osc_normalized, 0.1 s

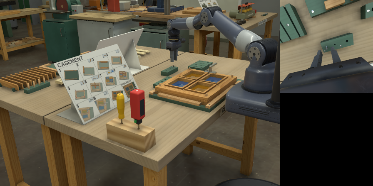R 684 -252 82, 0 0 -100, 1 100 0, 31. Base. Camera -336 1410 642, 57 -73 -38, -80 -60 -4

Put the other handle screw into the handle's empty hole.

[0.002, 0.000, -0.003, 0.000, 0.000, 0.000, 0.44, 0.000, 0.000, 0.000]
